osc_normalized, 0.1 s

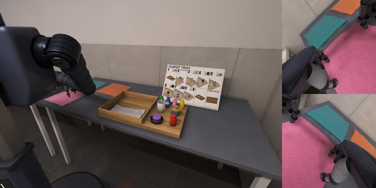R 545 101 53, 4 8 -100, 97 -23 2, 33, tips 15 14 124, 15 80 126, 6 44 74, -10 40 66, -21 40 59. L 622 265 52, -3 -8 -100, -80 60 -2, 33, tips 15 -14 124, 15 -79 126, 7 -44 74, -10 -41 66, -22 -39 59. Base. Camera -449 -551 534, 90 6 -43, 6 -100 -2

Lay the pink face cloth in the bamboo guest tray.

[0.001, -0.002, -0.013, 0.000, 0.000, 0.000, 0.32, 0.000, 0.000, 0.000, 0.000, 0.000, 0.000, 0.000, 0.000, 0.000, 0.000, 0.000, 0.000, 0.000, 0.000, 0.000, 0.001, -0.002, -0.013, 0.000, 0.000, 0.000, 0.32, 0.000, 0.000, 0.000, 0.000, 0.000, 0.000, 0.000, 0.000, 0.000, 0.000, 0.000, 0.000, 0.000, 0.000, 0.000, 0.000, 0.000, 0.000]
